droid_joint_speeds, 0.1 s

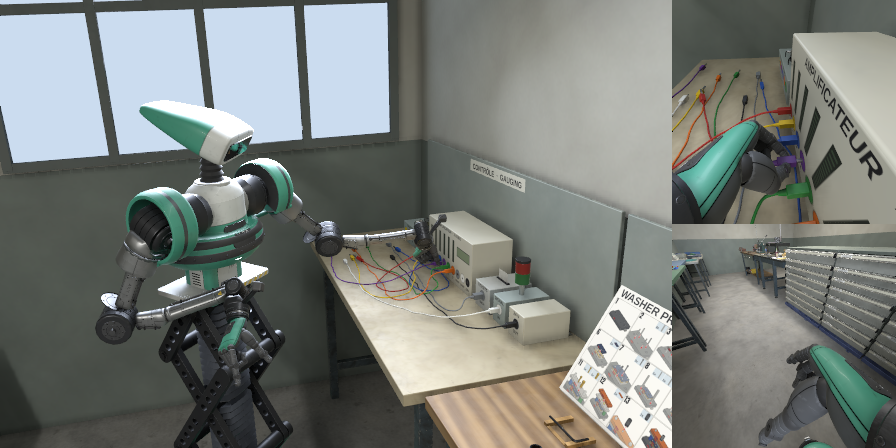R joints -29 18 -36 140 -56 -100 129, 275 -198 91, 60 0 -80, -1 -100 -1, 72, tips 15 -12 123, 15 106 124, 6 43 74, -10 40 66, -22 39 60. L joints 20 35 26 60 -21 -79 126, 366 754 58, 38 43 -82, 83 -55 10, 0, tips 12 -43 121, 15 -65 126, 7 -45 63, -10 -43 56, -22 -42 51. Torso joints 363. Base. Camera 1146 -1101 850, -53 79 -30, 84 54 -5

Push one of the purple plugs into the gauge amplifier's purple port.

[-0.01, 0.00, 0.00, 0.00, 0.00, 0.00, 0.00, 0.26, 0.000, 0.000, 0.000, 0.000, 0.000, 0.000, 0.000, 0.000, 0.000, 0.000, 0.000, 0.000, 0.000, 0.000, 0.000, -0.01, 0.00, 0.00, 0.02, 0.00, -0.01, 0.00, 1.00, 0.000, 0.000, 0.000, 0.000, 0.000, 0.000, 0.000, 0.000, 0.000, 0.000, 0.000, 0.000, 0.000, 0.000, 0.000, 0.000, 0.000, 0.000, 0.00]
